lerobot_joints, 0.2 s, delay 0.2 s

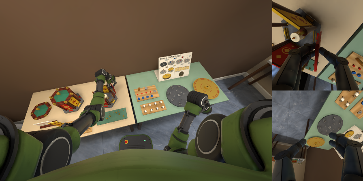R joints 28 -15 139 -47 -106 -85, 314 -453 1160, 30 -30 -91, 70 71 0, 61, tips 0 -40 145, 12 38 147, -12 38 147. L joints 4 26 62 31 -73 113, 645 215 976, -6 9 -99, 52 -84 -11, 1, tips 0 11 145, 12 -8 146, -12 -7 147. Torso joints 834. Base. Head -3 60. Camera 100 -4 1823, 50 -3 -87, -5 -100 0
{"right_j1.pos": 28.3, "right_j2.pos": -15.4, "right_j3.pos": 139.0, "right_j4.pos": -47.3, "right_j5.pos": -105.9, "right_j6.pos": -85.4, "right_grip.pos": 48, "right_thumb_x.pos": 0.0, "right_thumb_y.pos": -39.8, "right_thumb_z.pos": 145.3, "right_index_x.pos": 11.5, "right_index_y.pos": 38.4, "right_index_z.pos": 146.6, "right_middle_x.pos": -11.5, "right_middle_y.pos": 38.4, "right_middle_z.pos": 146.6, "left_j1.pos": 3.7, "left_j2.pos": 26.2, "left_j3.pos": 61.9, "left_j4.pos": 31.1, "left_j5.pos": -73.1, "left_j6.pos": 113.0, "left_grip.pos": 1, "left_thumb_x.pos": 0.0, "left_thumb_y.pos": 10.7, "left_thumb_z.pos": 145.0, "left_index_x.pos": 11.5, "left_index_y.pos": -7.8, "left_index_z.pos": 146.2, "left_middle_x.pos": -11.5, "left_middle_y.pos": -7.1, "left_middle_z.pos": 146.7, "t1.pos": 833.9, "forward.pos": 0.0, "left.pos": 0.0, "turn_left.pos": 0.0, "pan.pos": -3.1, "tilt.pos": 60.1}

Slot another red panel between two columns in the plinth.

{"right_j1.pos": 28.3, "right_j2.pos": -15.4, "right_j3.pos": 139.1, "right_j4.pos": -47.3, "right_j5.pos": -105.9, "right_j6.pos": -85.4, "right_grip.pos": 49, "right_thumb_x.pos": 0.0, "right_thumb_y.pos": -40.3, "right_thumb_z.pos": 145.3, "right_index_x.pos": 11.5, "right_index_y.pos": 38.8, "right_index_z.pos": 146.6, "right_middle_x.pos": -11.5, "right_middle_y.pos": 38.8, "right_middle_z.pos": 146.6, "left_j1.pos": 4.7, "left_j2.pos": 25.4, "left_j3.pos": 63.0, "left_j4.pos": 31.4, "left_j5.pos": -74.4, "left_j6.pos": 111.6, "left_grip.pos": 0, "left_thumb_x.pos": 0.0, "left_thumb_y.pos": 0.4, "left_thumb_z.pos": 140.2, "left_index_x.pos": 11.5, "left_index_y.pos": 0.5, "left_index_z.pos": 143.3, "left_middle_x.pos": -11.5, "left_middle_y.pos": 2.1, "left_middle_z.pos": 142.6, "t1.pos": 833.9, "forward.pos": -0.1, "left.pos": 0.1, "turn_left.pos": 0.0, "pan.pos": -3.1, "tilt.pos": 60.1}
